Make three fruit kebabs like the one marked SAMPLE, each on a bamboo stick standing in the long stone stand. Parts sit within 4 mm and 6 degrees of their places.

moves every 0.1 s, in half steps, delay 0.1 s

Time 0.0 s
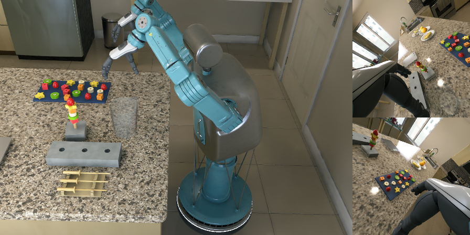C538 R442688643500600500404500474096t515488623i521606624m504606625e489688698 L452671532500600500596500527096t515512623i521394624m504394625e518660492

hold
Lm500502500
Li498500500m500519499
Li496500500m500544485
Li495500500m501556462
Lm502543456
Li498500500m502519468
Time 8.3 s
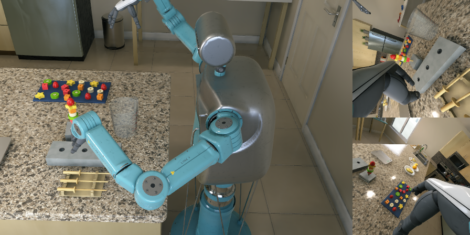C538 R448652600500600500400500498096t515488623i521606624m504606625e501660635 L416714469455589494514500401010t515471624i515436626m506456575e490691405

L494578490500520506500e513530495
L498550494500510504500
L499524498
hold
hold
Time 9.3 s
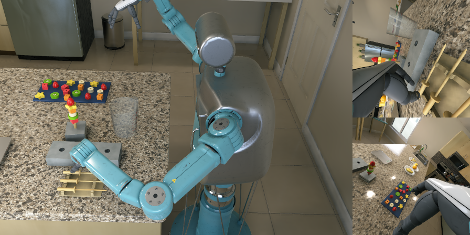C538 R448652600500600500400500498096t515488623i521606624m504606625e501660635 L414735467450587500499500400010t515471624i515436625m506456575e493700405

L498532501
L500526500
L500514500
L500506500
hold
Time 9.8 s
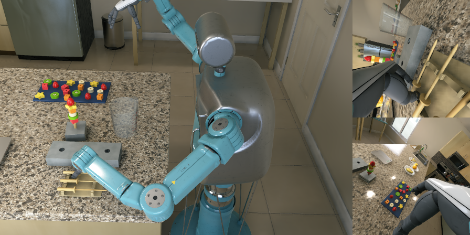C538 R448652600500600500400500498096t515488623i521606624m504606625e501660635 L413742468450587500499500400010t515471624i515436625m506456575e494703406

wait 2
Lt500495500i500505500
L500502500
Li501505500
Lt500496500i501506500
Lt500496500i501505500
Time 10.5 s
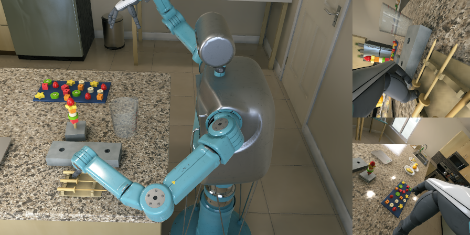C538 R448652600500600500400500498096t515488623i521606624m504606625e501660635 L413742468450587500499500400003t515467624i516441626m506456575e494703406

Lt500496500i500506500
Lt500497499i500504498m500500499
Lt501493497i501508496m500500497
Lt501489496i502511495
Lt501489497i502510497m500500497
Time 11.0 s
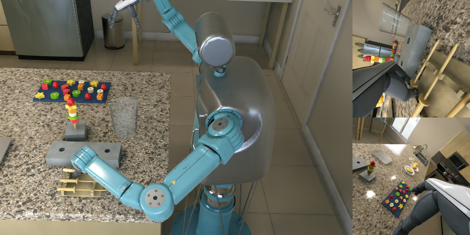C538 R448652600500600500400500498096t515488623i521606624m504606625e501660635 L413742468450587500499500400000t516462623i517448624m506456573e494703406

Lm500500497
Lt499511502i498486502m500500503
L500498500t499513501i497482501
L500496500
L500494500t500506500i499493500m500500501
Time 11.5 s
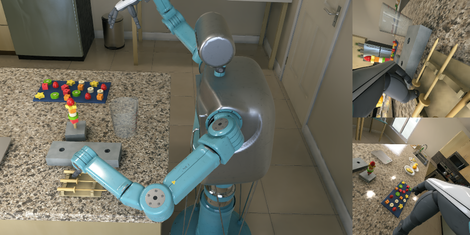C538 R448652600500600500400500498096t515488623i521606624m504606625e501660635 L413742468450587500499500400007t515469624i515437625m506456574e494703406

L500488500
L500480500
L500472500
L500468500
L500474500
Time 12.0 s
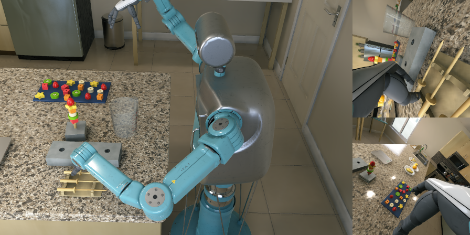C538 R448652600500600500400500498096t515488623i521606624m504606625e501660635 L413737468450587500499500400013t515472624i515433625m506456575e494702405

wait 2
L500500500
hold
L500496500t500499500i500502500
L500482500t500497500m500500499
L500468500t500499500i500501500m499500500
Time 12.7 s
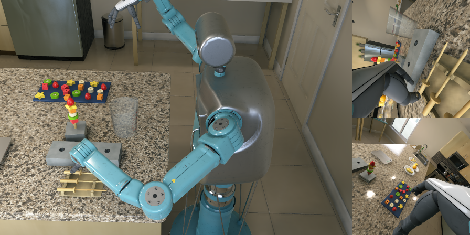C538 R448652600500600500400500498096t515488623i521606624m504606625e501660635 L413734468450587500499500400012t515472624i515434625m506456575e493700405

L500476500t500497499i500503499m500500499
L500494500t501492498i501507498m500500498
L500506500t500499500i500501500m501500500
L500510500t500496499i500503499m500500499
Lt499505501i499496501m500500502
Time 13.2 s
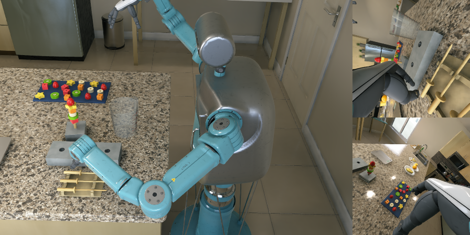C538 R448652600500600500400500498096t515488623i521606624m504606625e501660635 L413730468450587500500500400003t516466623i516439624m506456573e493699405

L500504500
hold
Lt500502501
hold
hold
L501516502
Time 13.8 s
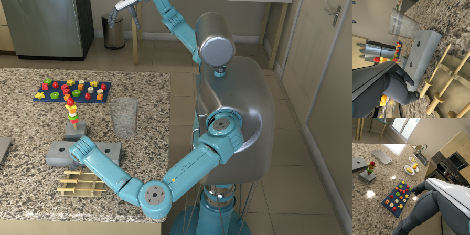C538 R448652600500600500400500498096t515488623i521606624m504606625e501660635 L413731468450587500500500400010t515471624i515435625m507456575e493699405

L503530503
L503538501
L500532500
L500528500
L500522500
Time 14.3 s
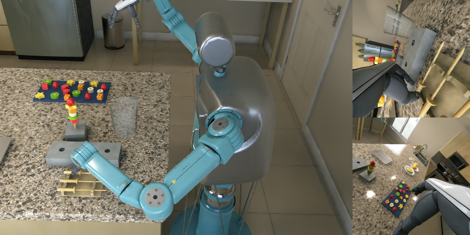C538 R448652600500600500400500498096t515488623i521606624m504606625e501660635 L414738468450587500499500400010t515471625i515435625m507456575e494702405

L500514500
hold
hold
hold
L500500500t500494500i500503501
L500502500
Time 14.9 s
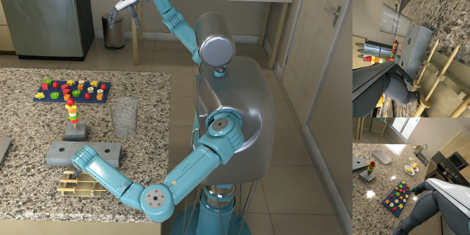C538 R448652600500600500400500498096t515488623i521606624m504606625e501660635 L414741468450587500499500400010t515471625i515435625m507456575e494704406

Lt500494500i500505500
Li501507500
Lt500500499i501507500
Lt500501500i501506500
Lt501495498i501504498m500500499
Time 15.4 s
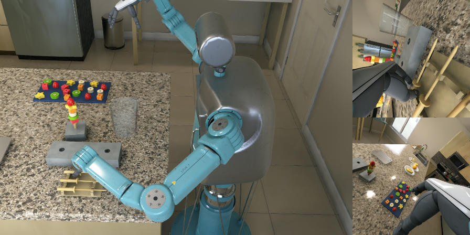C538 R448652600500600500400500498096t515488623i521606624m504606625e501660635 L414742468450587500499500400002t515466625i516442626m506456575e494704406

Lt501488497i501507497m500500497
Lt502483495i502510495
Li502512496m500500497
Lt501487496i502512495m500500497
L500486500m500500497e499486496
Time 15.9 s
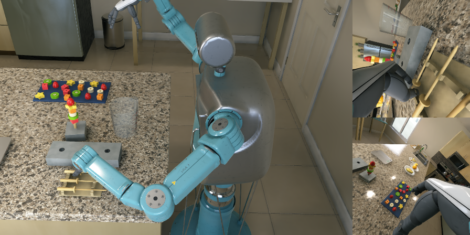C538 R448652600500600500400500498096t515488623i521606624m504606625e501660635 L414742468450587500499500400000t515463624i516443626m507456571e494704406

L501462502i502513495m500500497
L504446505501496491500
L509448512500490478500m500500497
L512456519500488468500
L512466521503486464500
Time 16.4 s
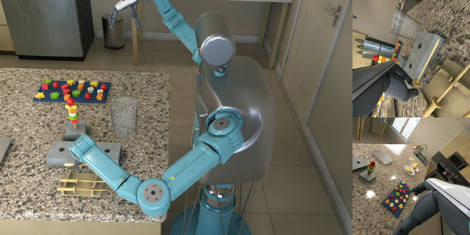C538 R448652600500600500400500498096t515488623i521606624m504606625e501660635 L415731469459591498504500400000t515463624i516443625m507456567e492698406

L514472520503486464500t502488496m500500497
L514476520503486464500
L514478520505486464500
L514480520505486464500m500499498
L512482519507486463500
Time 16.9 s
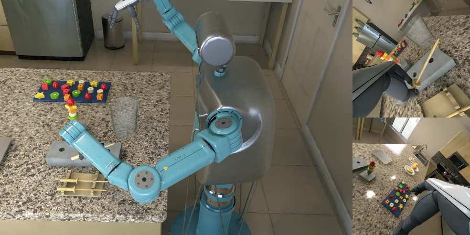C538 R448652600500600500400500498096t515488623i521606624m504606625e501660635 L420725475491600498517500401000t515464624i516443625m507456564e484693414

L512484519508486465500
L514484518510484464500
L516486519510484466500
L515488518510486466500
L514490518510486466500
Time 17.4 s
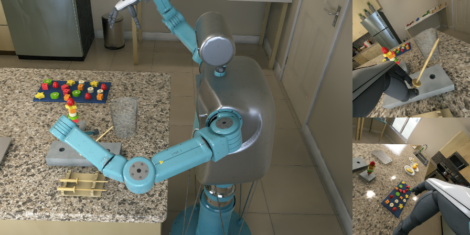C538 R448652600500600500400500498096t515488623i521606624m504606625e501660635 L425721480523597507530500405000t515464624i516443625m507455563e480691420

L514490518512486465500
L515492518513486467500e495502510
L515492516515486466500e497506508
L515494516516486468500e500512504
L515496518517486467500e503518501
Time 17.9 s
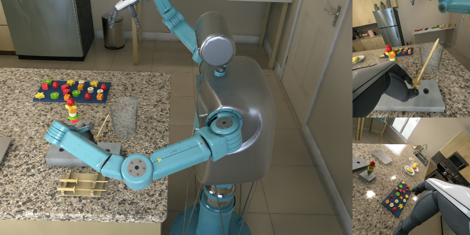C538 R448652600500600500400500498096t515488623i521606624m504606625e501660635 L430718485550584522541499409000t515464624i516443625m507455563e478691424

L517496517517486467500
L517498515517486467500
L517502517518486469500
L517506515519486471500
L516510513518486474500
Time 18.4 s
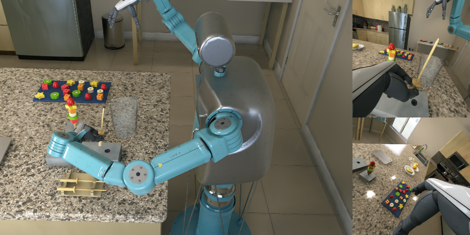C538 R448652600500600500400500498096t515488623i521606624m504606625e501660635 L435717490567562541552500415000t515464624i516443625m507455563e480697424

L513512510514490480500
L505510507
L501506504503498497500t503487496
L501504502
hold
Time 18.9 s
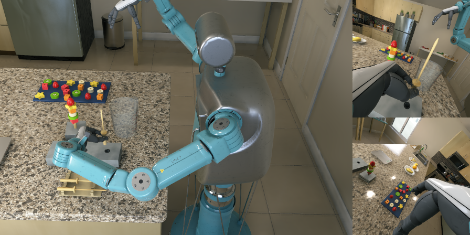C538 R448652600500600500400500498096t515488623i521606624m504606625e501660635 L438718493571550550558500418000t516464624i516443625m507455563e482703422

hold
hold
hold
L503516503
L504532505499500498500
L504540505
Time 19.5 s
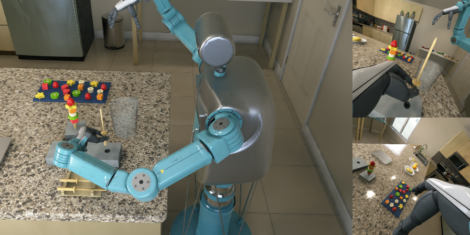C538 R448652600500600500400500498096t515488623i521606624m504606625e501660635 L438720493571550550558500418000t516464624i516443625m507455563e483704422

L501536504
L501528502
L500518500
L500514500
L500510500
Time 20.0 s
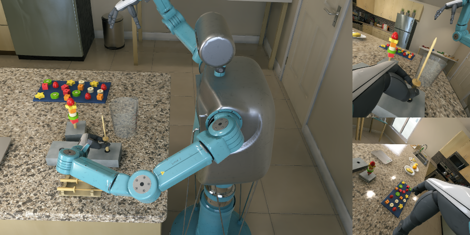C538 R448652600500600500400500498096t515488623i521606624m504606625e501660635 L438728494571549550558499418000t516464624i516443625m507455563e483708424

L500506500
hold
hold
hold
L500510500
L500520500
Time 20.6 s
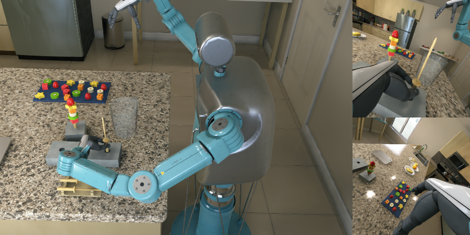C538 R448652600500600500400500498096t515488623i521606624m504606625e501660635 L438729494571550550558499418000t516464624i516443625m507455563e484708424

L500526500
L500524500
L500520500
L500514500
L500508500
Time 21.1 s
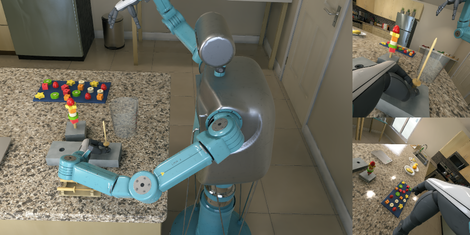C538 R448652600500600500400500498096t515488623i521606624m504606625e501660635 L438735493571549550558499418000t516464624i516443625m507455563e484710426

hold
hold
Lt500494498i501506498
L497500499t499500500i499500500
L492498495t500501500i500499500
L485494489t500501500i500498500
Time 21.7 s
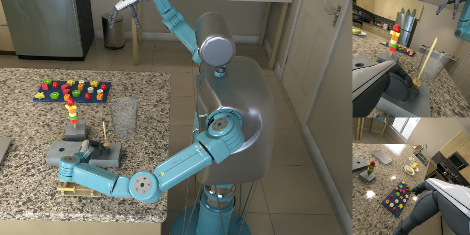C538 R448652600500600500400500498096t515488623i521606624m504606625e501660635 L438735493571549550558499418001t517464624i516442625m507455563e484711426

L473488480t500501500i500498500
L467480476499502503500t500502500i500497500
L474474478495504508500t499508500i499493500m500501504
L485468484489506515500i499493500
L489472483485510521500m500501508
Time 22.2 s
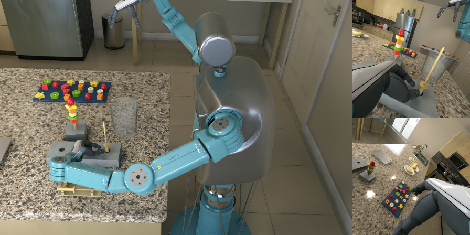C538 R448652600500600500400500498096t515488623i521606624m504606625e501660635 L432732489571552548557500418006t516468625i516438625m507455563e480705430

L488478481482512526500m500500505e491460493
L488482479481514529500e492462490
L488484479482514531500m500500502e496468489
L489490478484514530500m499500502
L489490478484514532500
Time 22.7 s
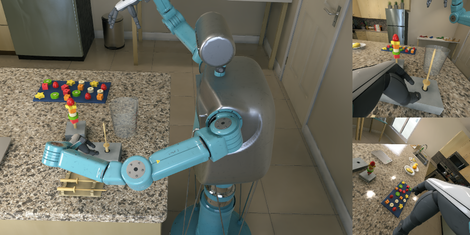C538 R448653600500600500400500498096t515488623i521606624m504606625e501661635 L429727483560574532548499412014t515473624i515433625m507456570e478696428

L489492478484514532500m500500502
L489494478486514531500m500500502
L489494476486514531500m500500502
L489494478487514533500
L489496478487512533500
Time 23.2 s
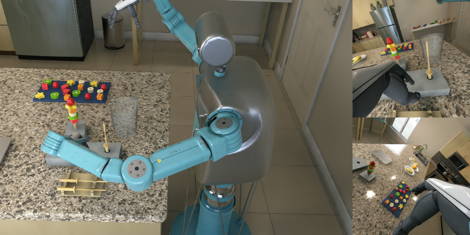C538 R448652600500600500400500498096t515488623i521606624m504606625e501660635 L425726477539591515536499407014t515474624i515433625m506457573e478692423

L489500478489512532500
L491500476491514531500
L491500478492514533500
L491502478492514533500
L491502476492514533500e522498468
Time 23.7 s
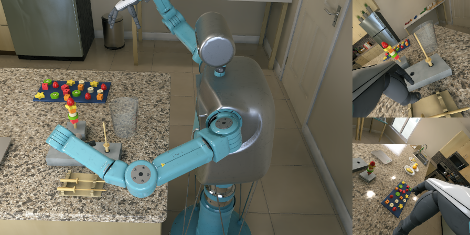C538 R448652600500600500400500498096t515488623i521606624m504606625e501660635 L421725470511599502525500403014t515474624i515433625m506457574e482692417

L491504476493514533500
L491504476494514534500
L491506476494512534500
L491508476496512534500
L491512476496514534500
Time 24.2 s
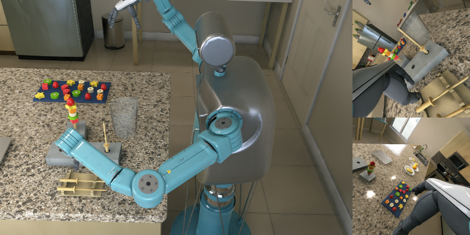C538 R448652600500600500400500498096t515488623i521606624m504606625e501660635 L417727464480598497513499401014t515474624i515433625m506457574e488693408

L492514475498514533500
L493516477499512530500
L493520481499510526500
L494516490500506517500
L498510494
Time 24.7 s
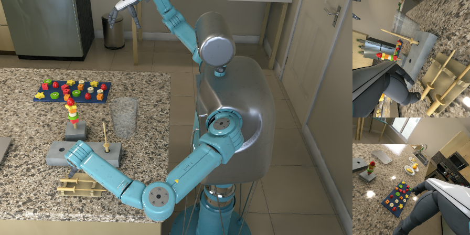C538 R448652600500600500400500498096t515488623i521606624m504606625e501660635 L414730458453588499502500400014t515474624i515433625m506457574e496697402

L500506500
hold
hold
hold
L500516500498502501500t500498500i500502500
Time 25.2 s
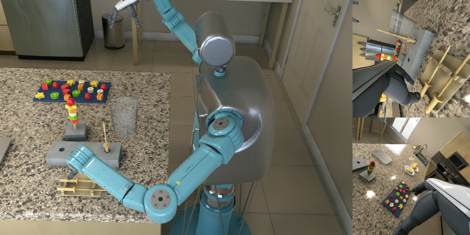C538 R448652600500600500400500498096t515488623i521606624m504606625e501660635 L414731458450587499501500400014t515474624i515433625m506457574e497698401

L499530503499504503500t500494499i500506499m500500499
L499538503t500498500i500502500m500500501
L501534502t500494499i500506499m500500499
L500528500t500501500i500499500m500500501
L500522500
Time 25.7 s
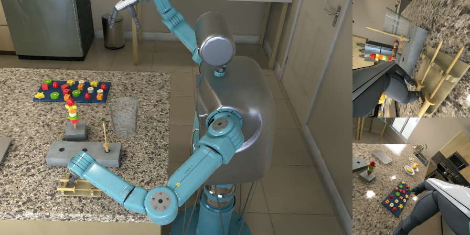C538 R448652600500600500400500498096t515488623i521606624m504606625e501660635 L413739458450586500499500400007t516469624i515437625m506457573e497701402

L500512500
L500506500
hold
L500500500
hold
Lt500496500i500503500
L500502500
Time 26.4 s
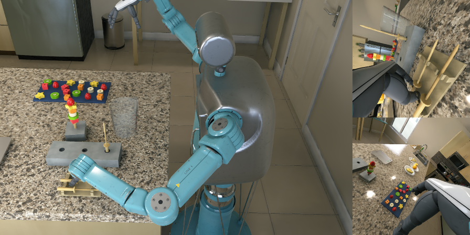C538 R448652600500600500400500498096t515488623i521606624m504606625e501660635 L413741458450586500499500400010t515471624i516435625m506456574e498703402

Li500503500e499494498
Lt500497500i500504500
Lt500497500
Lt499497500i500504500
Lt499496500i500504500
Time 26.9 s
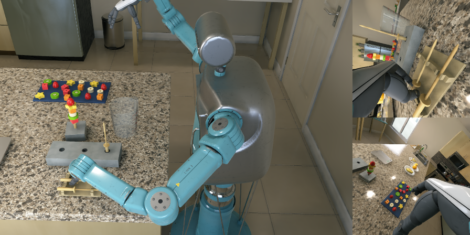C538 R448652600500600500400500498096t515488623i521606624m504606625e501660635 L413742458450586500499500400003t516466624i516440625m506457574e497702402

Lt500499500i500501500
Lt501494498i501506498m500500498
Lt502490496i502510496m500500497
Lt501488496i502512496
L500496500t501488496i502512496m500500497
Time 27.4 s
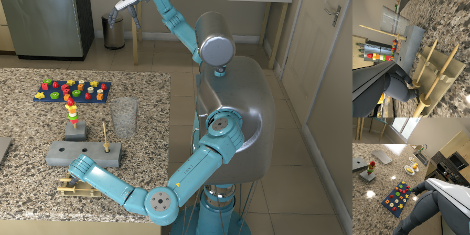C538 R448652600500600500400500498096t515488623i521606624m504606625e501660635 L413742458450586500499500400000t515464624i516442625m506456573e498702402

L500476500m500500497
L501456502499498498500m500500497
L499448509499494487500t501488496m500500497
L496452519501486476500
L497462525504482471500m500500497
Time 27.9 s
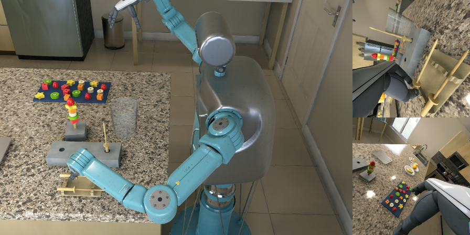C538 R448652600500600500400500498096t515488623i521606624m504606625e501660635 L414734459452588499501499400000t515464624i516443625m506456569e496699402

L497472525503482469500
L497476525503482469500m500500497
L497478525505480470500
L497482525505480470500m500499497
L496484523507480469500
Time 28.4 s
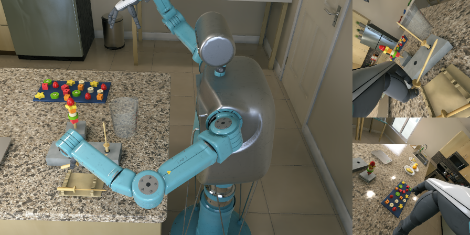C538 R448652600500600500400500498096t515488623i521606624m504606625e501660635 L414727465479598496518500402000t515464624i516443625m506456565e487693410

L496484523508480471500
L496484523510482470500
L496486523510482470500
L496488523513480472500
L497488520513480472500
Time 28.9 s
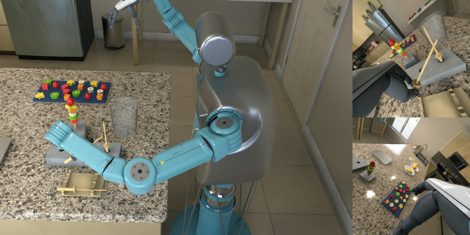C538 R448652600500600500400500498096t515488623i521606624m504606625e501660635 L414723471507600502535500406000t515464624i516443625m506455563e480689420

L497488520513482473500
L497490520513482473500
L497492520515480473500
L497492520518480474500
L499492520518480474500
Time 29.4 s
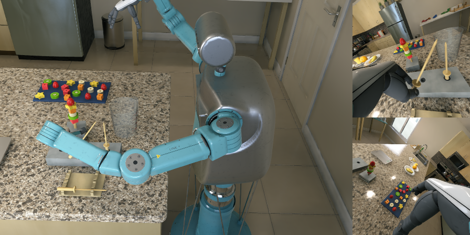C538 R448652600500600500400500498096t515488623i521606624m504606625e501660635 L414720477530594517551500414000t515464624i516443625m506455563e476688427

L499494520518480476500
L500494522518482476500e498504507
L499496520519482478500
L499496520521480477500
L501498519523480476500
